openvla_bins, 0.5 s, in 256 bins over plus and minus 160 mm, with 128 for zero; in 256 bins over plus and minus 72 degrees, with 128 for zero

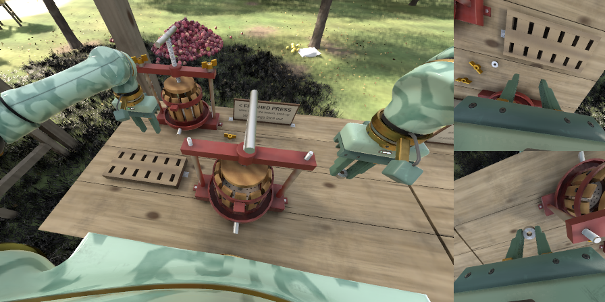R 264 47 353, -1 60 80, -97 -19 13, 23. L -265 -77 538, 1 59 81, -99 -10 9, 42. Base. Head 9 54. Camera 1369, 0 -59 -81

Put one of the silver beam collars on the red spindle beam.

73 87 80 128 128 127 0 128 128 128 128 128 128 97 128 128 128 128 128
